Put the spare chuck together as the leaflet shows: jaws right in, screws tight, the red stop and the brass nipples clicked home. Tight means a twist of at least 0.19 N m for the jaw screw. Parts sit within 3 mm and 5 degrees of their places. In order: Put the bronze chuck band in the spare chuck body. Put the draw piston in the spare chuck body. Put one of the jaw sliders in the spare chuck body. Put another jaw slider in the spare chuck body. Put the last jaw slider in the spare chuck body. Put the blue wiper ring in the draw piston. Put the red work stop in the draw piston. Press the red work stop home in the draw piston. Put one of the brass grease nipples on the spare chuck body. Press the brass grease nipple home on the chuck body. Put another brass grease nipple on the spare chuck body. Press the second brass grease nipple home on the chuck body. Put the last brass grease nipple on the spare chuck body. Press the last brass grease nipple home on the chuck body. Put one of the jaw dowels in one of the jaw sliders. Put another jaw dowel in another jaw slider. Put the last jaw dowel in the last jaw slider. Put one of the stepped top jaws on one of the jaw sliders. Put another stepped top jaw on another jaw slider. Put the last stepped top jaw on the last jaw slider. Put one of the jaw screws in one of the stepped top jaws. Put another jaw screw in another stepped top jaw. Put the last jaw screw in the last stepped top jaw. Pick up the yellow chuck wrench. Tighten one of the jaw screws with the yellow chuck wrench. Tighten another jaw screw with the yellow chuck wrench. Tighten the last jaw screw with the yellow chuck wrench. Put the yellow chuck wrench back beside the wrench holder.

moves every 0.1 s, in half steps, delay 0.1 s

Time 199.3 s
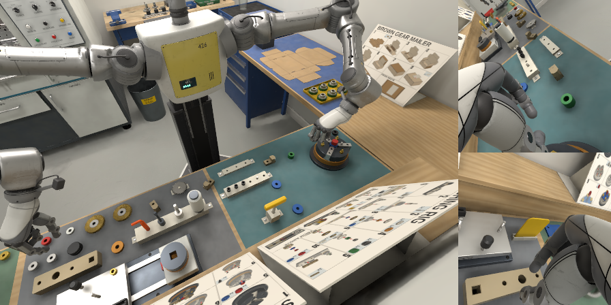C549 R366642299501600500471500404010t516533635i517571636m507547581r489543571e324552385 L577656395496600498593504537008t517467623i518432624m506453580r490457571e604572483

L403502460500506500500e497506441
L404506462500506500500
L405506459499506498500
L406510461499508498500
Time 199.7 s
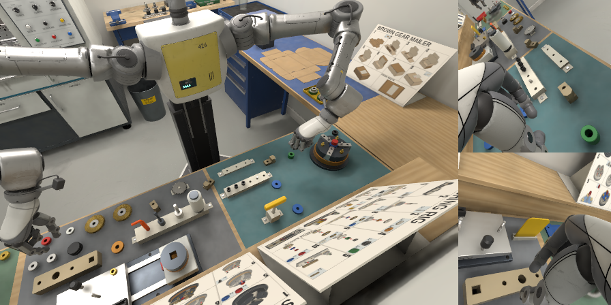C549 R366643299501600500471500404010t516533635i517571636m507547581r489543571e324553385 L557657386498600500594502533008t517467623i518432624m506453580r490457571e603573471

L406512461e485516420
L404516462500506500500e479510416
L406520461497508499500
L407526463497508499500
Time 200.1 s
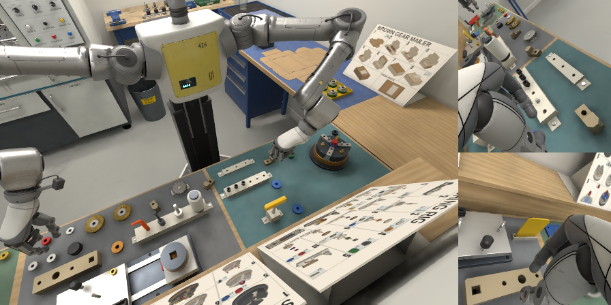C549 R365643299501600500471500404010t516533635i517571636m507547581r489543571e324552385 L538660378499600501596501528008t517467623i518432624m506453580r490457571e600575455

L411528463499506498500
L421538468500506500500e466530421
L437542475498506501500
L463538486497504499500
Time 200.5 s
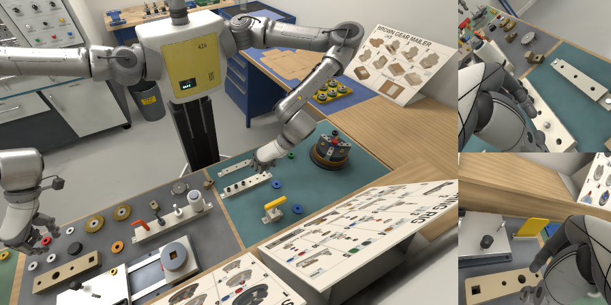C549 R365643299501600500471500404010t516533635i517571636m507547581r489543571e324553385 L520667370500600501597500523008t517467623i518432624m506453580r490457571e594580439

L483530496
hold
L501504504
hold
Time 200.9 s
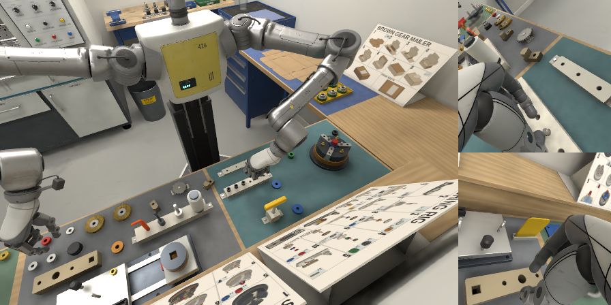C549 R366643299501600500471500404010t516533635i517571636m507547581r489543571e324552385 L516672368501600500598499522008t517467623i518432624m506453580r490457571e591584433

L501500502
hold
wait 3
L501506504
L501514504
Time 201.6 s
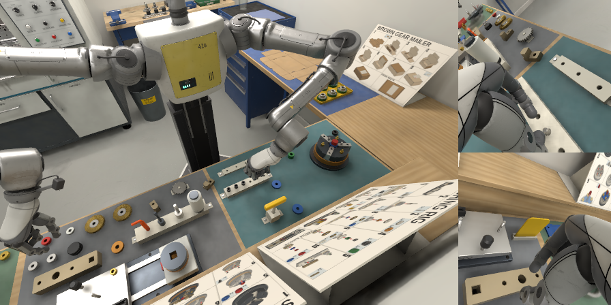C549 R365643299501600500471500404010t516533635i517571636m507547581r489543571e324552385 L517673368501600500597499522008t517467623i518432624m506453580r490457571e591585433

L501522504
L501526504
L501524504
L501518502
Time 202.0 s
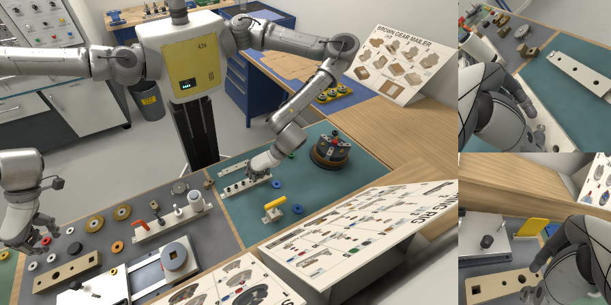C549 R365643299501600500471500404010t516533635i517571636m507547581r489543571e324552385 L517676368501600500597499522008t517467623i518432624m506453580r490457571e590588433

L501510502
hold
Lt500499499
hold
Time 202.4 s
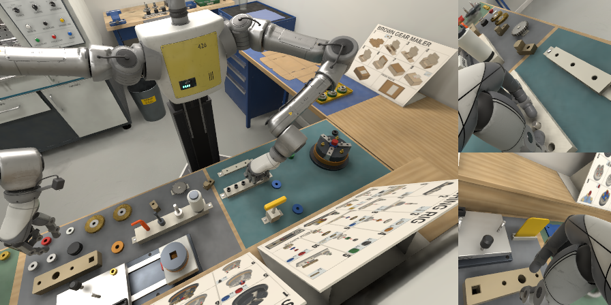C549 R365643299501600500471500404010t516533635i517571636m507547581r489543571e324552385 L517679368501600500598499522008t517467623i518432623m506453580r490457571e590589433

Lt501497499i500501500
Lt501495500i500504500
hold
L501500504t500496501i500504501
Lt501496501i501504501
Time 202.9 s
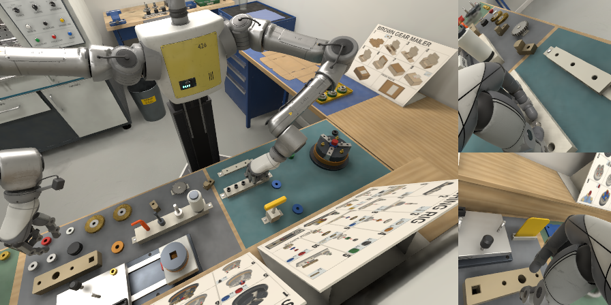C549 R365643299501600500471500404010t516533635i517571636m507547581r489543571e324552385 L517679368501600500597499522002t518462622i519435623m506453580r490457571e590589433

Lt501495500i501504500
Lt501494500i500505500
Lt500497499i499502499
Lt500495498i500504498m500499498r500500498
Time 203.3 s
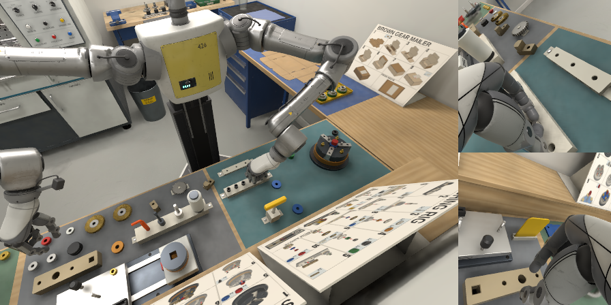C549 R365643299501600500471500404010t516533635i517571636m507547581r489543571e324552385 L517679368501600500597499522000t518458623i519438624m507454580r490457571e590589433

Lm500500496r500500497
Lt501494498i501505498r500500497
L501492504t500495498m500500497r500500497
L501482504t500495498m500500497r500500497e499486496
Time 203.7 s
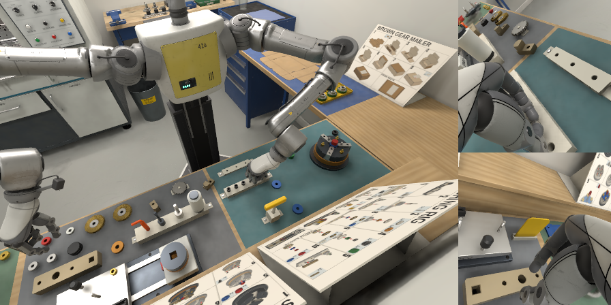C549 R365643299501600500471500404010t516533635i517571636m507547581r489543571e324552385 L517679368501600500597499522000t518458623i519438623m507453576r490457568e590589433

L501470502t500495498m500500497r500500497e499480496
L499464503t500497499i500503499m500500497r500499498e503476501
L500462504t500497499
L501460504500502500500t500497499m500499500
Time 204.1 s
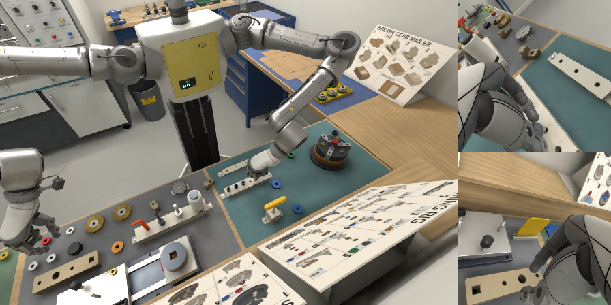C549 R365643299501600500471500404010t516533635i517571636m507547581r489543571e324552385 L517674368501600500597499522000t518458623i519438624m507453572r490456564e591585433

L513454506501508502500t500497499r500499501
L531450509501514502500
L558452518500522500500
L583458526502528499500
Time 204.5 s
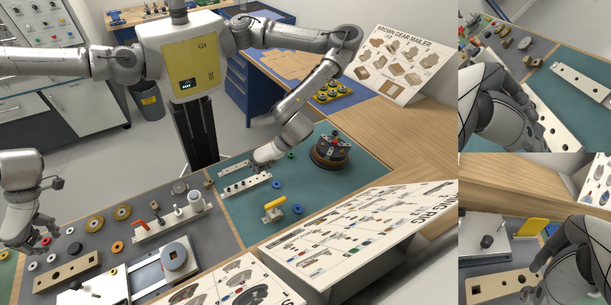C549 R365643299501600500471500404010t516533635i517571636m507547581r489543571e324552385 L521664369500600500599500516000t518458623i519438624m507452573r490455565e592581436

Re502504495 L595468530502530499500t500496498i501504498e519490538
L602474532502532499500t500496498i501505498r500500499e515492535
L604480531502532499500t500495498m500500499e513498529
L605484533503532501500t500495498i501506498r500500498e511500528
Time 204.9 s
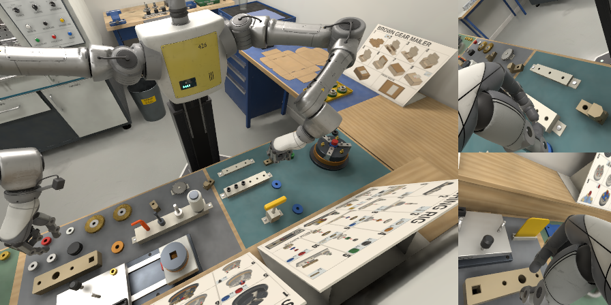C549 R366642299501600500471500404010t516533635i517571636m507547581r489543571e324552385 L540658375501600499600499494000t518458622i519438623m507452573r490455565e597579445

L605488533502530499500t500495498m500500498e509498522
L605492533502530499500t500495498i501505498r499499498e506498515
L605494533502532499500t500495499
L605496533504532499500t500495499m500500499
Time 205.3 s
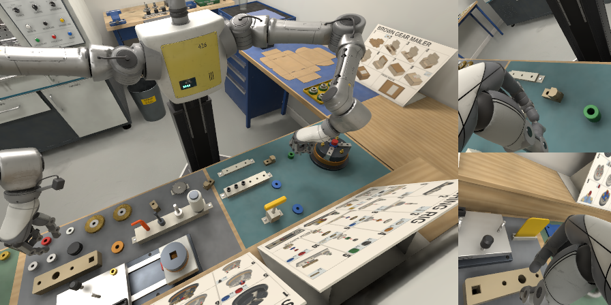C549 R365643299501600500471500404010t516533635i517571636m507547581r489543571e324552385 L559656380500600499597500476000t518458622i519439624m507452571r489455563e599578451

L605498533503532497500t500495498
L604500531501530497500t500494498e499500498
L597504529501528497500t500494498
L585504527501526497500t500495498
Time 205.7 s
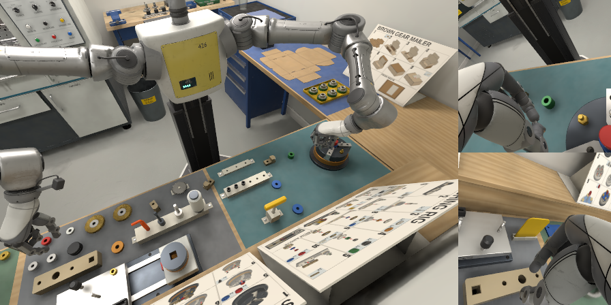C549 R366642299501600500471500404010t516533635i517571636m507547581r489543571e324552385 L582655387500600499588500453000t518458623i519438624m507452570r489454562e600579454

L562508521501520497500t500495498
L537510514501512497500t500495498
L516508509t500495498
L506502504t499496498i500504498
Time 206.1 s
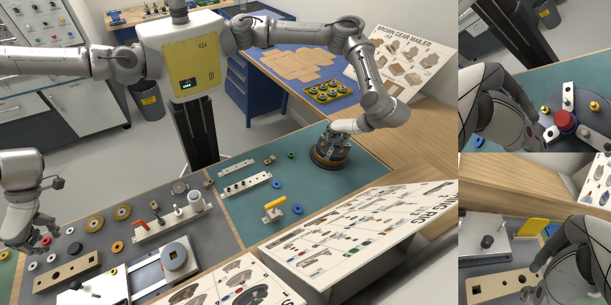C549 R366643299501600500471500404010t516533635i517571636m507547581r489543571e324552385 L593657390500600500582500443000t518458623i519438624m507452570r489454562e600580454

Lt499497499i500503499m500500502r501501501
Lt499497499r501501502
Lt500496499m500500503r500501502
L501500502503500503500t500496499r500500502
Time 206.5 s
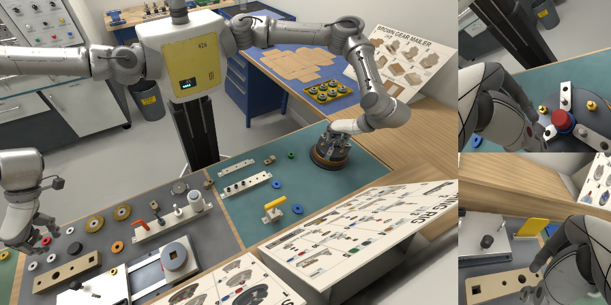C549 R365643299501600500471500404010t516533635i517571636m507547581r489543571e324552385 L594657390501600500582499443000t518458623i519438624m507452571r489455564e600580454

L503500501504500505500
L502502499504500505500t500496499i501504498r500500501
L502502499502500506500t500497499
Lt499497498
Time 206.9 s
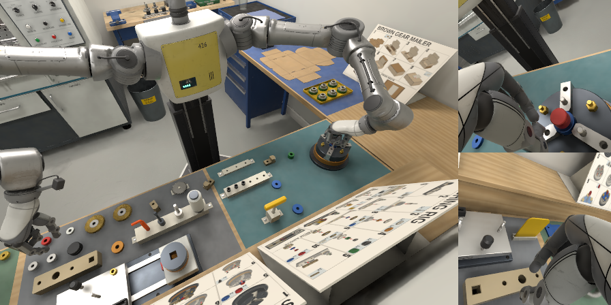C549 R366643299501600500471500404010t516533635i517571636m507547581r489543571e324552385 L594657390498600502582503443000t518458623i519438624m507452573r489455565e599581452

L501500504501500502500t499496498
Lt499496499
Lt499496499
Lt499496499
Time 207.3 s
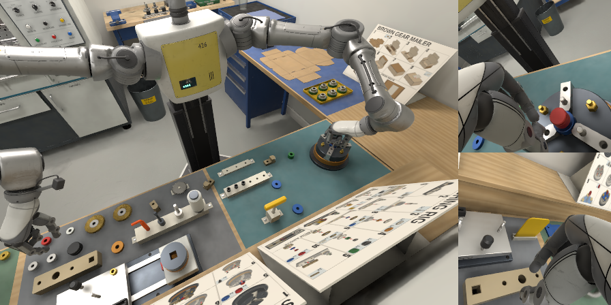C549 R366643299501600500471500404010t516533635i517571636m507547581r489543571e324552385 L594658390496600503582505443000t518458623i519438624m507452573r489455565e599582451

L501500502t499496499
L501504502501500502500t499496499
L501506502t499496498
L501506502501500502500t499496498
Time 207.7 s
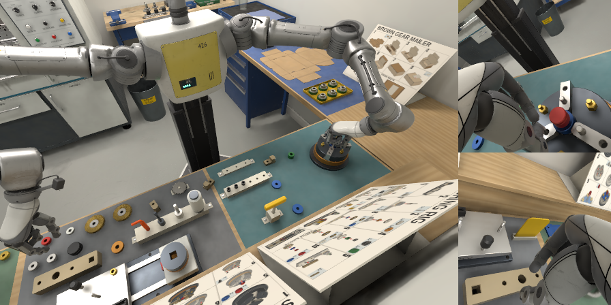C549 R365643299501600500471500404010t516533635i517571636m507547581r489543571e324552385 L594658390496600504582505442000t518458623i519438624m507452573r489455565e599582451

Lt499496498
Lt499496499
L500500504t499496499
Lt499496499
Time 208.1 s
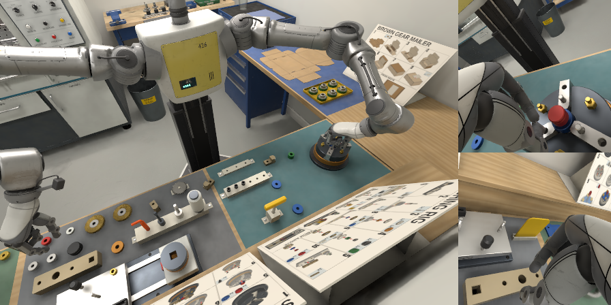C549 R366643299501600500471500404010t516533635i517571636m507547581r489543571e324552385 L594659390495600504582506443000t518458623i519438624m507452573r489455565e599583450

Lt499496499
Lt499496499
L499500503t499496498
L498504501t499496498
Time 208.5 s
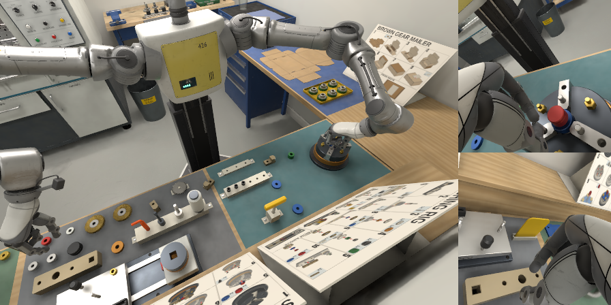C549 R366643299501600500471500404010t516533635i517571636m507547581r489543571e324552385 L594659390495600504582506443000t518458623i519438624m507452573r489455565e599583450

L498508501t499496498
L501510502t499496499
L501512502t499496499
L501514502t499496499
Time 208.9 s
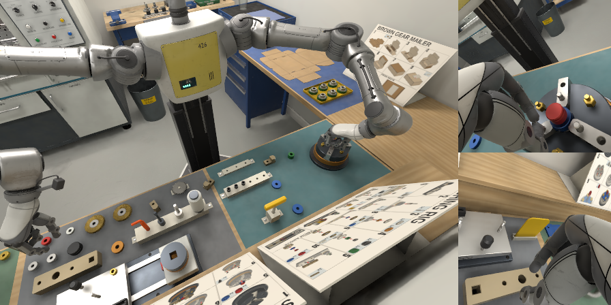C549 R366643299501600500471500404010t516533635i517571636m507547581r489543571e324552385 L594661390495600504582506443000t518458623i519438624m507452573r489455565e599584450

L499510503t499496499
Lt499496499
L501500504t499496498
Lt499496498
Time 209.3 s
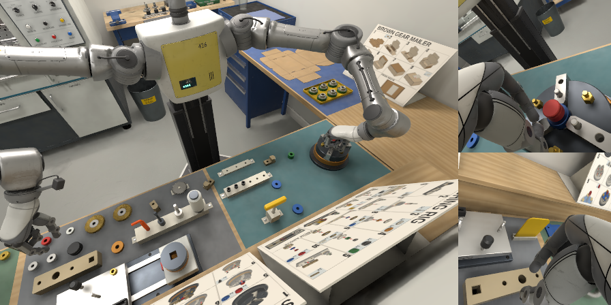C549 R366643299501600500471500404010t516533635i517571636m507547581r489543571e324552385 L594663390495600504582506442000t518458623i519438624m507452573r489455565e598585449

Lt499496498
Lt500498499i500502499
Lt500500501i500501500
Lt500501500i500499500
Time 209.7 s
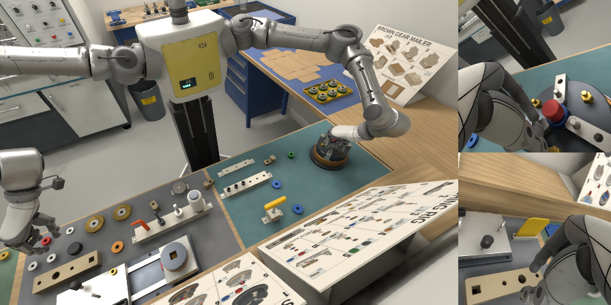C549 R366643299501600500471500404010t516533635i517571636m507547581r489543571e324552385 L594663390495600504582506443000t518459623i519438624m507452573r489455565e598586449

Lt500501500
Lt500501500i500499500
Lt500501500i500499500
Lt499505500i499495500
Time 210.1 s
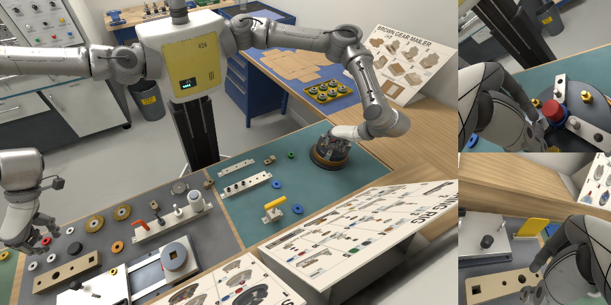C549 R366643299501600500471500404010t516533635i517571636m507547581r489543571e324552385 L594663390495600504582506443000t518460623i519437624m507452573r489455565e598586449

Lt499507499i499494499m500500502r500501503
Lt499505499i499496499m500501505r500501504
Li500499500m500501506r500501504
Lm500500502r500500503
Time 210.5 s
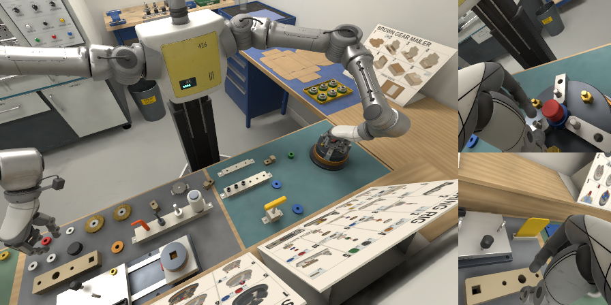C549 R366643299501600500471500404010t516533635i517571636m507547581r489543571e324552385 L594663390495600504582506443008t517466622i518431623m507453577r489456569e598586449

Lm500500502r500500502
L499498503i500501500
Lm500500502
L501492502
L501486502
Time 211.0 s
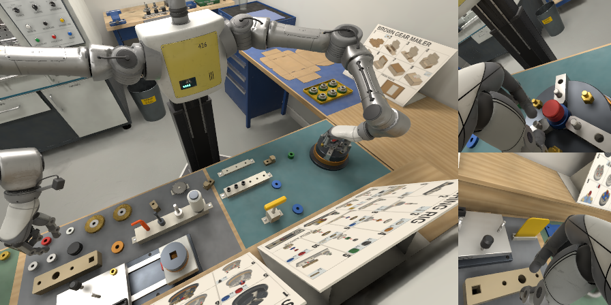C549 R366643299501600500471500404010t516533635i517571636m507547581r489543571e324552385 L594663390495600504582506442008t517467622i518432624m507453580r489456571e598585449

L499474503
L499464503e501478497
L499460503
L500468504
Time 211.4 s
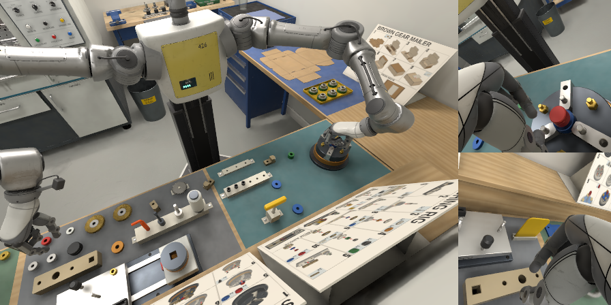C549 R366643299501600500471500404010t516533635i517571636m507547581r489543571e324552385 L594659390495600504582506442008t517467622i518432624m507453580r489456571e599583450

L501480504
hold
hold
hold
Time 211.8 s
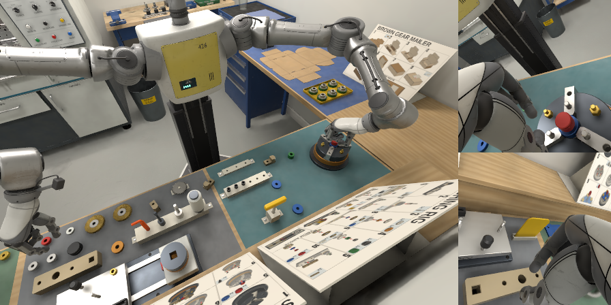C549 R365643299501600500471500404010t516533635i517571636m507547581r489543571e324552385 L594654390495600504582506443008t517467622i518432624m507453580r489456571e599580451

hold
Lt500501501i500498502m500500501
Lt498508507i499489508m499499512
Lt495523512i499474512m498489533
Lt493535510i503465509m498459549
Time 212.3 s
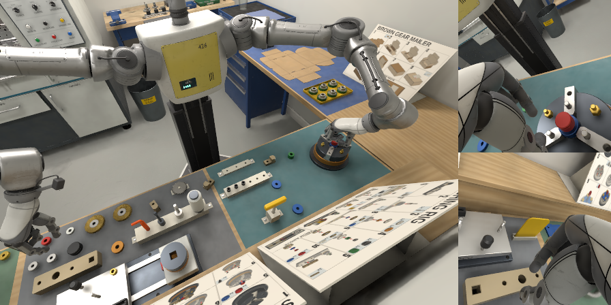C549 R366643299501600500471500404010t516533635i517571636m507547581r489543571e324552385 L594654390495600504582506442012t516469625i518427628m507454584r489456571e599580451

Lt494532503i506474503m500438539
Li507485498m502454517
Lt499509498m502473502
hold
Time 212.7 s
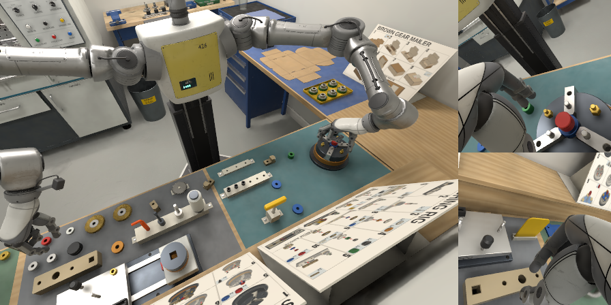C549 R366643299501600500471500404010t516533635i517571636m507547581r489543571e324552385 L594654390495600504582506442099t509507634i524390636m506394636r489456571e599580451

Li501499500
L494494502500502500500t501495501i501503501m500507500
L488488502500504500500t501491501i501506501m500511500
L467486504500508500500t502489500i500509500m500511500
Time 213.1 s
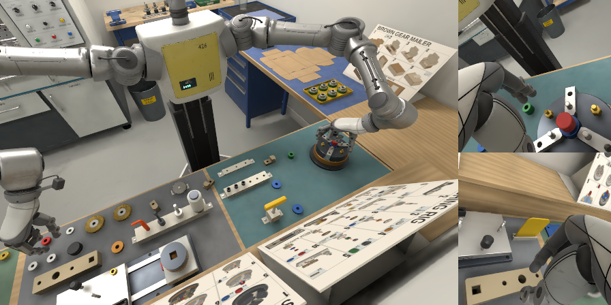C549 R366643299501600500471500404010t516533635i517571636m507547581r489543571e324552385 L593654390495600504581506442099t509506634i526390636m507392635r489456571e599580451

L440490506497514499500t502490500i500509499m500510500
L417498506497520499500t501491500i500509499m500510500
L402506507499524498500t501491500i500509500m500510500e494496483
L398514507499524498500t502490500i500510500m500510500e491500476
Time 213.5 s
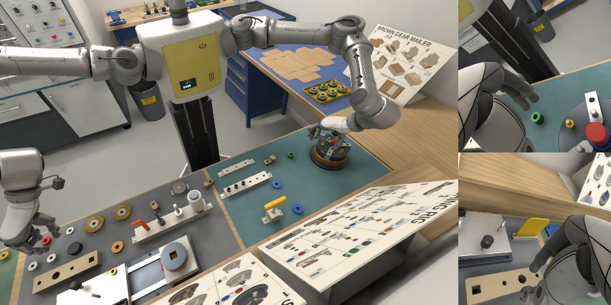C549 R366642299501600500471500404010t516533635i517571636m507547581r489543571e324552385 L580653391497600503574505433072t511493634i526403635m507406635r489456571e599579451

L395518506497524499500t502490500i500510500m500511500e489510472
L396524508498524501500t502490500i500510500m500511500e486518464
L398528509498526501500t502491500i500510500m500505500e484520457
L400532508498526501500t500498500i500505500m500505500e480522452
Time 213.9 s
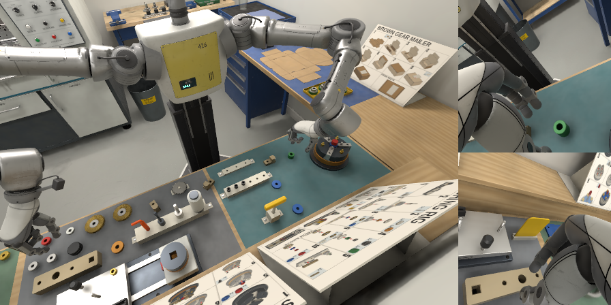C549 R365643299501600500471500404010t516533635i517571636m507547581r489543571e324552385 L559657391499600503561502421046t513481634i526416635m506420636r489456571e597580446

L402536507498524501500t500498500i500505500e474532448
L409542507498522501500t500501500i500501500m500501500e471534447
L422548508497522499500t500495499i500503499m500502499r500500499
L445546506497518499500t500499500i500502500m500501500r500500501
